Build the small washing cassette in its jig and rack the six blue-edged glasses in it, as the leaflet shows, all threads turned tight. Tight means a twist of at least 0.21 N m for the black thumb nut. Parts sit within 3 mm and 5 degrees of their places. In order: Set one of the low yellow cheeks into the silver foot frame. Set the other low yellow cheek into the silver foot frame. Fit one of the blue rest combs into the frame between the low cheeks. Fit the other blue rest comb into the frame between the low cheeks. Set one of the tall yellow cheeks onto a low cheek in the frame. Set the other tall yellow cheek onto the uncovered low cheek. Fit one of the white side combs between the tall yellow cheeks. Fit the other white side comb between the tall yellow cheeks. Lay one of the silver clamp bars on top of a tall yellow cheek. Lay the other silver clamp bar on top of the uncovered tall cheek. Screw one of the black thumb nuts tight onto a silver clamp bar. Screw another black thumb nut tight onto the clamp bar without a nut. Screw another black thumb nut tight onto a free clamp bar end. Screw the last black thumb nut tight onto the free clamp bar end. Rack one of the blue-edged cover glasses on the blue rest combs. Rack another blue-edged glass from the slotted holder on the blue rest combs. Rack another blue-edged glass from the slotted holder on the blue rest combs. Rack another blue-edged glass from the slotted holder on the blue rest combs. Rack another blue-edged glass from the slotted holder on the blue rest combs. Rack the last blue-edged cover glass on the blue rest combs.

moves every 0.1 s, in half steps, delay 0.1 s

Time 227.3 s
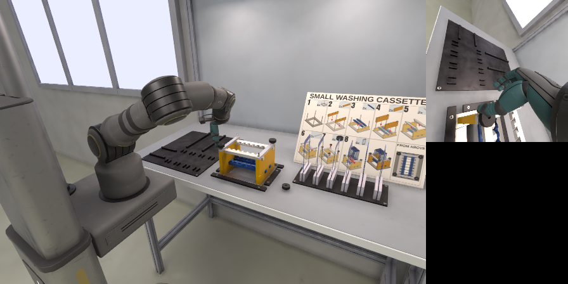C523 R495592466499600500478500598049t522507605i518568605m503568605e473527372

R538502497
R535502484t487501500
R521502472t488496500
R510502467t491492501
R494502467t495489501
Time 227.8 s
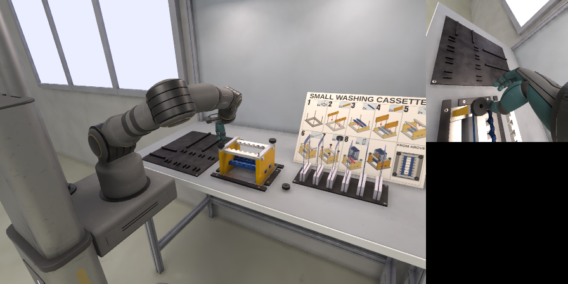C523 R500592466500600500478500598034t508522603i518568605m503568605e475529373

R483502473t500488501
R474502485t503489501
R471500496t506493501
R471500507t508496501
R475500518t510500501
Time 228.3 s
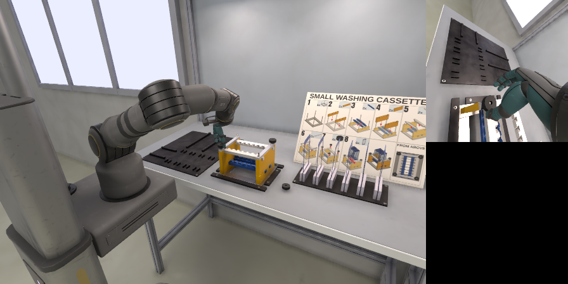C523 R497592462500600500478500597051t504505604i518568605m503568605e472528369

R485500526t511504501
R493500532t510508501
R506500533t506512500
R519500528t502514500
R527500518t497515500
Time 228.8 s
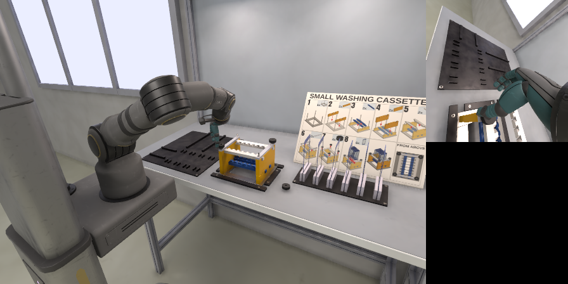C523 R495592466500600500478500597052t520503604i518568605m503568605e473527371

R534500508t493512500
R536502498t490508500
R532502486t489501500
R522504475t489495500
R510504467t490490501
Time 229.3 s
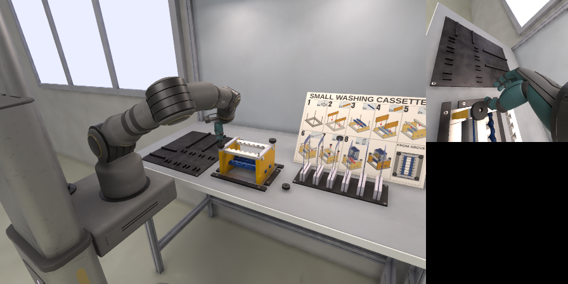C523 R500592467500600500478500598032t517524603i518568605m503568605e475528373

R496504468t493486501
R484504471t497483502
R473502482t501483501e483498478
R468500493t506487501e487496486
R469500506t509492501e493494497
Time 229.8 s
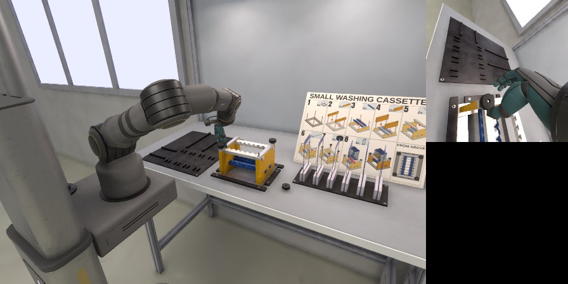C523 R498593462500600500478500597048t503508603i518568605m503568605e473528369

R475500518t510498501e499492506
R485500526t509502501e508494517
R496500531t507506501
R506500531t504509501
R519502528t501512500
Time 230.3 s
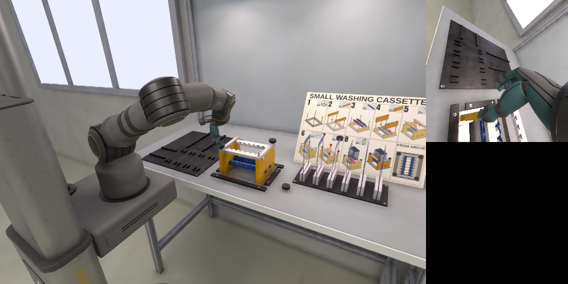C523 R495592465500600500478500597057t517499604i518568605m503568605e472527370

R530500521t497514500
R538502514t495513500
R545500502t491511500
R548502486t487506500
R536502466t487498501
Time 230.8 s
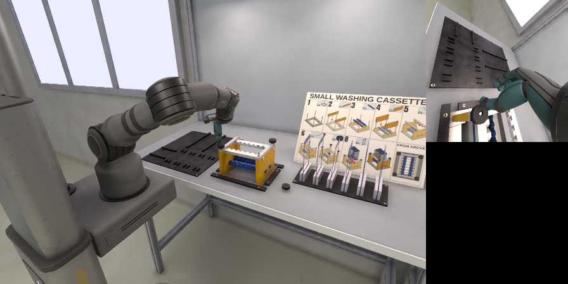C523 R499592468500600500478500598036t523520603i518568605m503568605e475528374

R523502451t487494501
R499502447t490490501
R481500453t494491500
R476500466t502494500
R481500479t505497500
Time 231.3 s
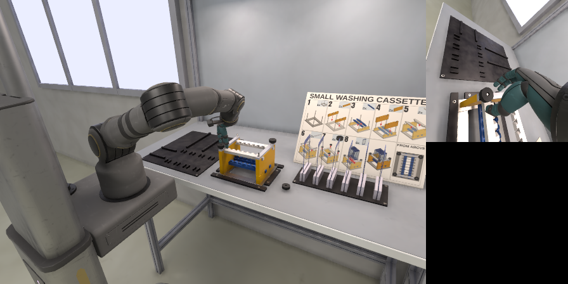C523 R501593459500600500478500598043t507513604i518568605m503568605e473530369

R489500489
R493500495
hold
hold
hold
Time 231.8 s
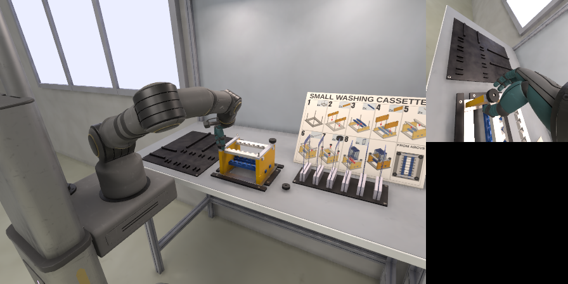C523 R499593457500600500478500597045t512511604i518568605m503568605e470529366

hold
R522500520
R539500541
R537502566
R515500576
R480500568e522494546
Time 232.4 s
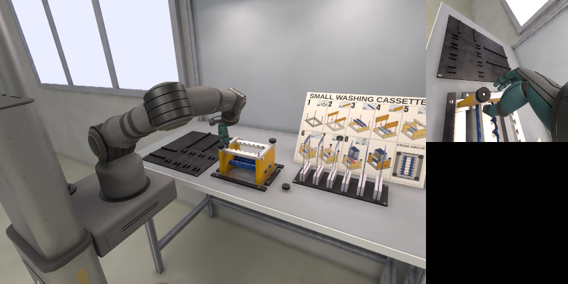C523 R503593463500600500478500597045t512511604i518568605m503568605e474530370

R455498548e505486524
R465500516
R487500486
R510500472
R519500467
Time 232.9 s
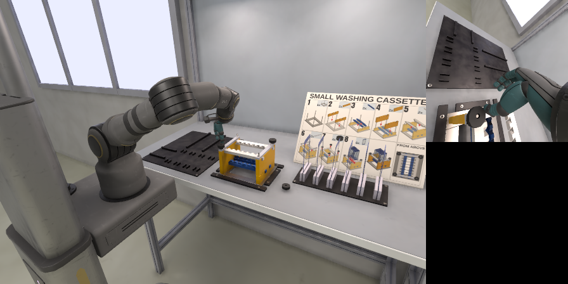C523 R499593469500600500478500598042t512514604i518568605m503568605e476528375

R515500465t501494501
R505502463t502491501
R491502466t504490501
R479502472t505490501
R472500484t507492501
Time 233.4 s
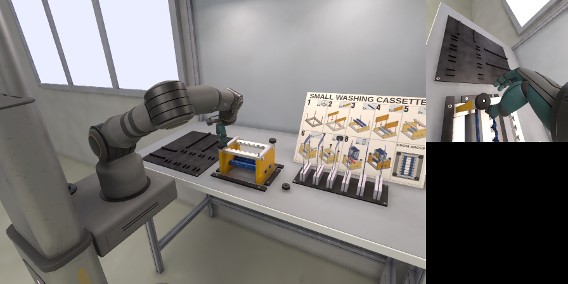C523 R500593463500600500478500597045t508511604i518568605m503568605e474529371

R467500495t508496501
R470500509t508501500
R477500518t504503500
R486500527t502505500
R496500529t499505500
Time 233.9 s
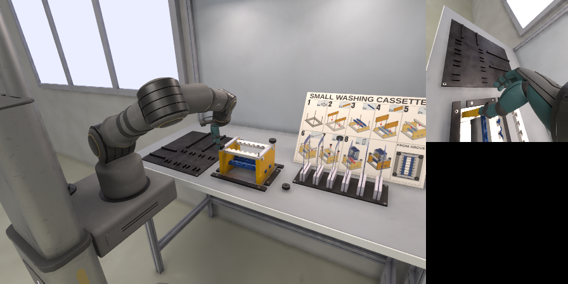C523 R495593463500600500478500597051t517505605i518568605m503568605e472527369

R510500528t498506500
R519500526t496508500
R530500521t494508499
R538500514t490508499
R544502499t488505499
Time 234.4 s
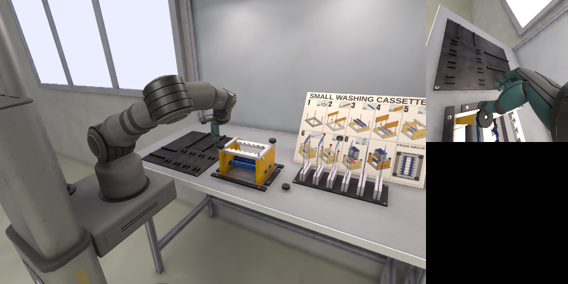C523 R496593467500600500478500598043t523513604i518568605m503568605e474527373

R545502482t489499500
R533502464t490494501
R520502452t493492501
R498500449t498494501
R480500455t503497500e472502458
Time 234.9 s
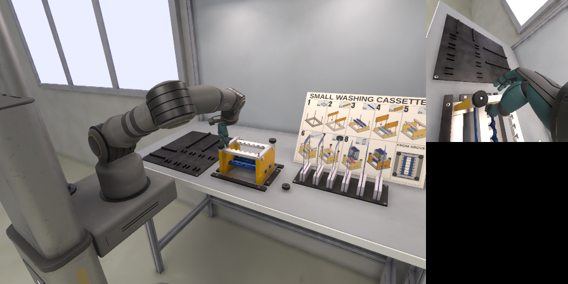C523 R503593463500600500478500598043t508513604i518568605m503568605e475529372

R475500467t504498500
R481500479
R489500489
Rt501500500
hold
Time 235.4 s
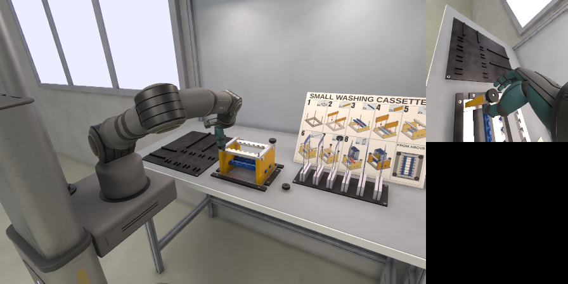C523 R499593457500600500478500598045t512511604i518568605m503568605e471529366

hold
hold
R474498511
R450498524
R448498545
R465500561
